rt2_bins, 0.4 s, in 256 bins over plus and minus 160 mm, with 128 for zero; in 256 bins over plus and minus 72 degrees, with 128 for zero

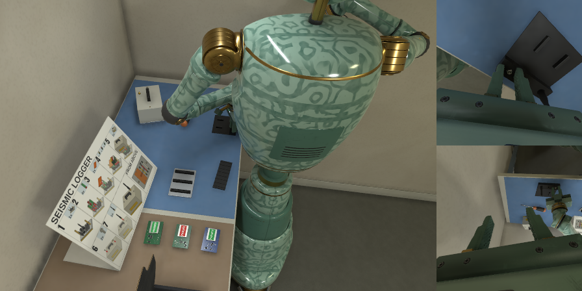R 397 -125 392, 24 47 -85, -97 1 -26, 58. L 238 148 32, 0 -1 -100, 97 26 0, 20. Base. Camera -752 301 1040, 66 -6 -75, -4 -100 5

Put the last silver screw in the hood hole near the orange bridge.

0 128 128 128 128 128 128 121 128 128 128 128 128 128 255 128 128 128
